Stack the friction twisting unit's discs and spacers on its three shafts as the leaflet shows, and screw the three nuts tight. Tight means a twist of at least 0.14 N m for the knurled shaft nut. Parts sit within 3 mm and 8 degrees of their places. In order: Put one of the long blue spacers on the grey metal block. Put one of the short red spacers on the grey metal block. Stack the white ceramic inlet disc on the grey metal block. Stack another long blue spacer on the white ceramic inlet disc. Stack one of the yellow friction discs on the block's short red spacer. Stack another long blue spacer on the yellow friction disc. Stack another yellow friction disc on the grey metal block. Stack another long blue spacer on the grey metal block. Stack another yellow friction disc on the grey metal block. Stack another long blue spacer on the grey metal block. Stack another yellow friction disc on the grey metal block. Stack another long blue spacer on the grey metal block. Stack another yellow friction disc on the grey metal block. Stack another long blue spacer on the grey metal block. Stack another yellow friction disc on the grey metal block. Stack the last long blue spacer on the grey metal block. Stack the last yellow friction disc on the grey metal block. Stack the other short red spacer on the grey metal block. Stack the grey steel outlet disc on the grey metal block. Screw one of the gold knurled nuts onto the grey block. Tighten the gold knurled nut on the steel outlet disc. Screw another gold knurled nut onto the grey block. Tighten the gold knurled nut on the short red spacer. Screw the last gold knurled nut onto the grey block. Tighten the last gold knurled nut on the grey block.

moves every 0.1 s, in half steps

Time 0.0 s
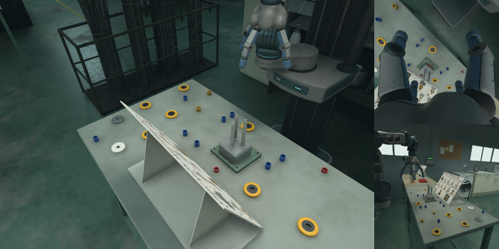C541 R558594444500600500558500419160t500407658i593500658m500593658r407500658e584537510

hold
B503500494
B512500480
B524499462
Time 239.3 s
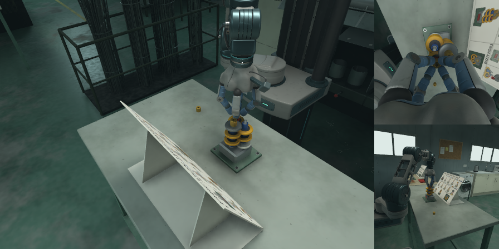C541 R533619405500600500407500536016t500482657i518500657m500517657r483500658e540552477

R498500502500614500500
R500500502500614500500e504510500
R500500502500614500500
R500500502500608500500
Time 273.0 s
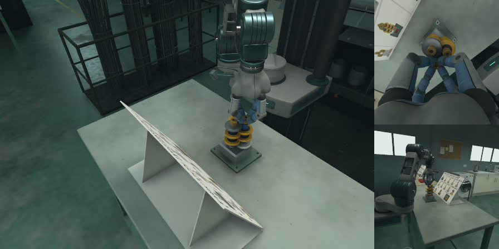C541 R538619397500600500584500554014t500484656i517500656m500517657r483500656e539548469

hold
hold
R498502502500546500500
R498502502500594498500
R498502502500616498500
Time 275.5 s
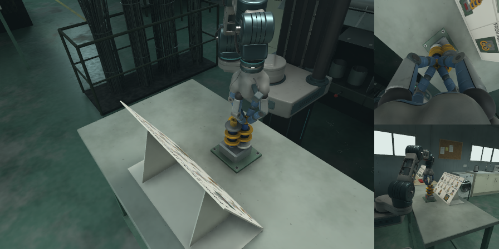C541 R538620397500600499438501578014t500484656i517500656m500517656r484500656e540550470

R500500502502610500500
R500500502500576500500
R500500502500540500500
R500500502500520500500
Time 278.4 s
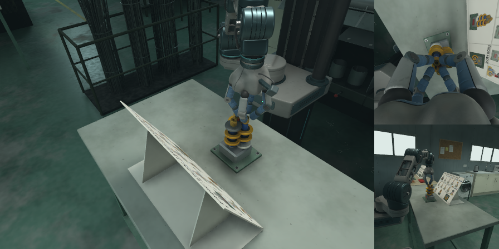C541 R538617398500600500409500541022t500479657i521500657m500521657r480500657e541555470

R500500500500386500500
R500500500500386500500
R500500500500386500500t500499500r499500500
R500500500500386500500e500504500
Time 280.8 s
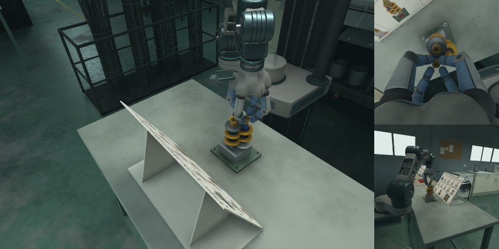C541 R538619398500600500561500579024t500478657i519500657m500521658r478500657e540551470

hold
Ri504500501
Rt500504500i498500501m500495500r504500500
Ri497500501
Rt500504500m500495500r504500500
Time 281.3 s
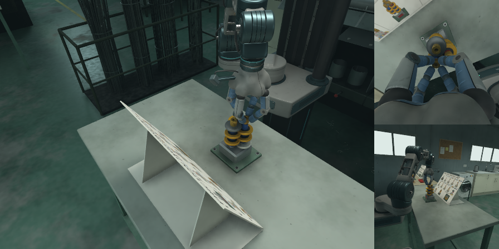C541 R538619398500600500561500579018t500481657i518500657m500518658r481500658e540551470

Rt500499500i496500500m500494500r499500500
Rt500502499i497500498m500496498r503500498
Rt500504498i494500497m500494496r507500497
R500500500500516500500i496500498m500495497r506500498
R500500500500560500500t500503499m500496498e502508502
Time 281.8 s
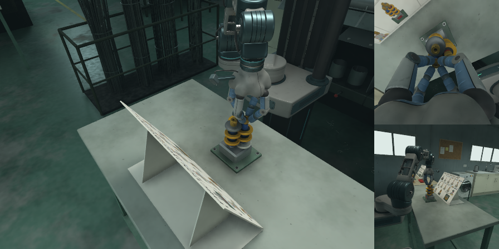C541 R538619398500600500568500573016t500481657i517500657m500517658r481500657e540551470

R500500500500596500500r504500498
R500500500500612500500m500495498r505500498
R498500500500614500500i496500498
R498500500500614500500t500503498i495500497m500494497r506500497
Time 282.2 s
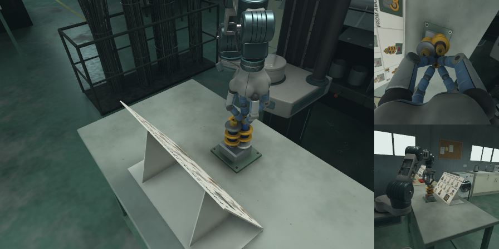C541 R538619398500600500600500503016t500482657i517500657m500517658r481500657e540551470

R498500500500614498500e498506500
R498500500500614498500
R498500502500616500500t500503499r505500498
R498500500502616500500e502508500
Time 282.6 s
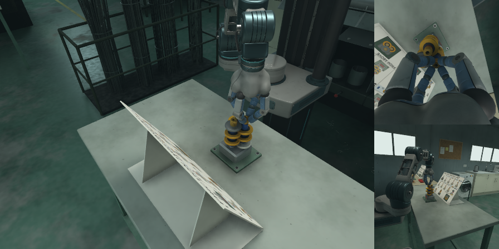C541 R538619397500600500569500428016t500482657i517500657m500517658r482500657e540552470

R498500502502614498500
R496500502500614498500
R496500502500614500500
R498500502500614500500e504508500
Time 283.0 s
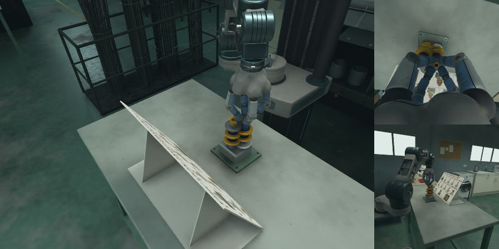C541 R538619397500600500494500400016t500482657i517500657m500517658r482500657e541552470

R498500502500614500500
R498500504500614498500
R498500502502614498500
R498500504502614498500
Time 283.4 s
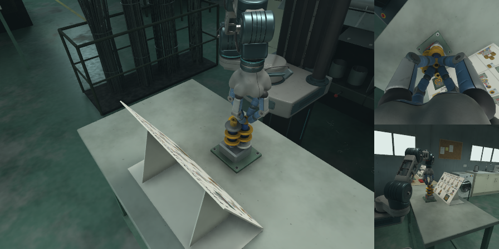C541 R538619397500600500422500437016t500482657i517500657m500517658r482500657e541554470

R498500504500614500500e502502502
R498500504500614500500
R500500504500614500500
R500500502500614498500
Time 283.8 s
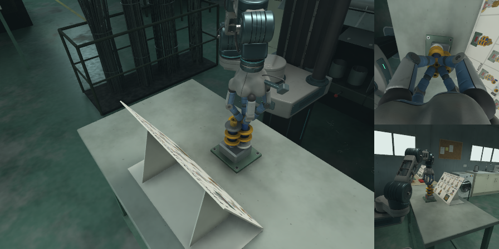C541 R538619397500600500401500514016t500482657i517500657m500517657r482500657e541554470

R500500502500614498500
R500500502502614500500e502506500
R500500502502614500500
R500500502500614500500
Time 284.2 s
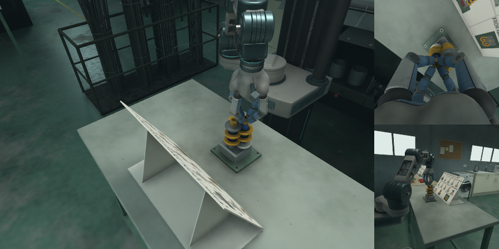C541 R538619397500600500444500583016t500482657i517500657m500517657r482500657e541555470

R500500502500602500500
R500500502500570500500
R500500502500540500500
R498498500500528500500e510530497
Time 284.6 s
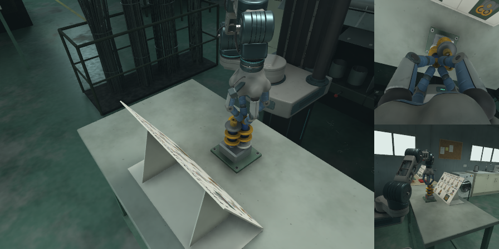C541 R538619398500600500487500599016t500482657i517500657m500517657r482500657e541555470

R498500500500526500500
R500500502500528500500i495500498e520556496
R500500500500526500500
R500500502500526500500
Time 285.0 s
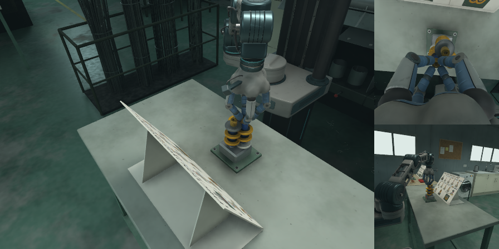C541 R538619398500600500506500600016t500481657i517500657m500516657r482500657e544564469

R500502500500524500500
R500502500500516500500t500503499i496500499r504500498
Ri497500499m500496498
hold
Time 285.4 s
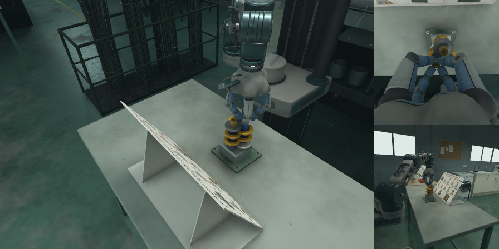C541 R538619398500600500516500599016t500481657i517500657m500516657r482500657e545563469

R500500500500500500500
Ri496499498m500495498r504499498
Ri496499498m500496498r503499499
Rt500501499i498500499m500498499r502500499
R500496500t500500499i500500501m500501500r501500500
R500492500500476500500t500498500i502500500m500502500r498500500
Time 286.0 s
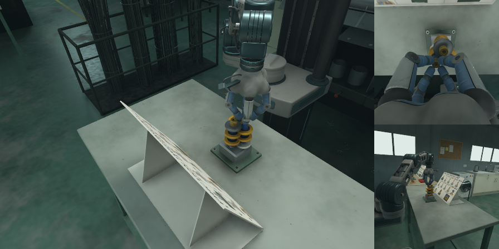C541 R538618398500600500514500599017t500481657i518500658m500517657r481500657e545563469

R500490500500432500500t500498500i502500500m500502500r498500500e502488496
R500490500500398500500e502488496
R500496500500386500500i503500500m500503500e496496502
R498500500500388502500r499500500
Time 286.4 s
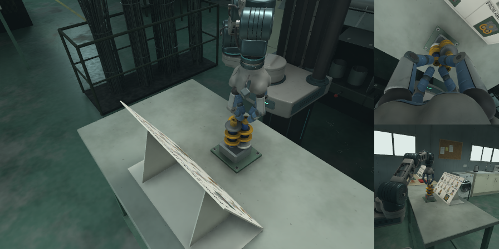C541 R538617398500600500455500589021t500479657i520500657m500519657r480500657e545562468

R498500502500390500500e475468511
R502498500500390500500e479458506
R500498500500390500500
R500500500500388500500
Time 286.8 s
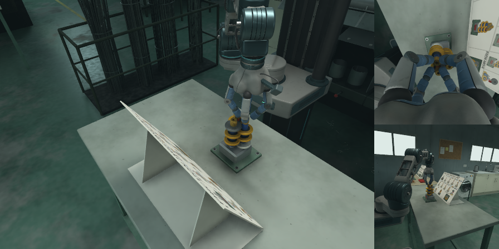C541 R538617398500600500402500519023t500479657i521500657m500521657r479500657e541555470

R500498500500386500500
R500500500500386500500
R500500500500386500500
R500500500500386500500
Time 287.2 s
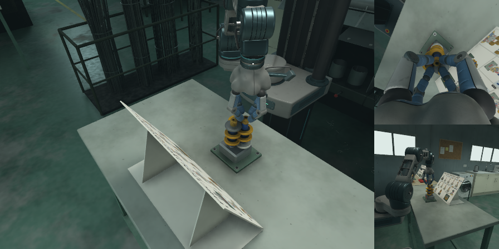C541 R538617398500600500420500441023t500479657i521500657m500521657r479500657e540553470

R500500500500386500500e500500500
R500500500500386500500
R500500500500388500500
R500500500500388500500
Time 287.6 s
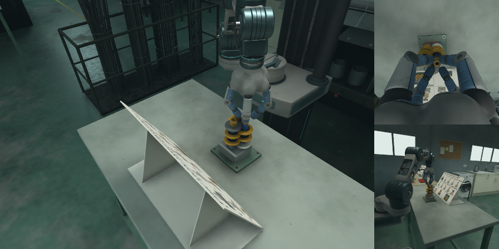C541 R538617398501600500479500402023t500479657i521500657m500521657r479500657e540552470

R500500500500386502500
R500500500500386502500e504502500
R500500500500386500500
R500500500500386500500
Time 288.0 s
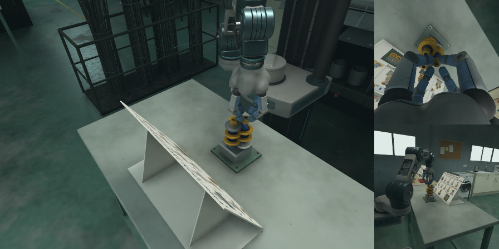C541 R538617398500600500558500418023t500479657i521500657m500521657r479500657e540552470

R500500500500386500500
R502500500500386502500
R500500500498386502500e506504501
R500498500498386500500
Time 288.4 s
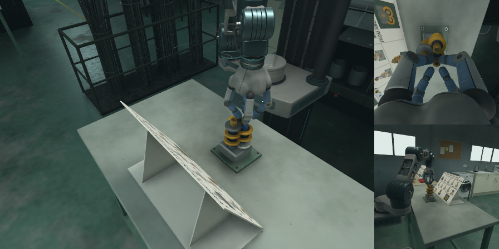C541 R538617398500600500600500498023t500479657i521500657m500521657r479500657e540552470

R500498502500386500500
R500504500500386500500
R500512500500386502500
R500512500498408502500
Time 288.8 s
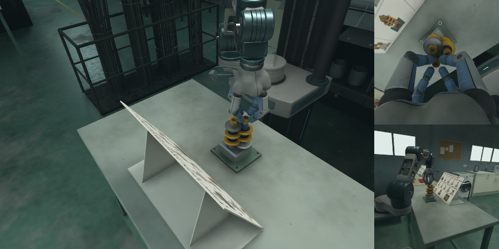C541 R538618398500600500570500571023t500479657i520500657m500521657r479500657e540551470

R500508500500450500500
Ri502500501
Ri503500501
Ri504500502
Rt500504500i499500502m500496500r504500500
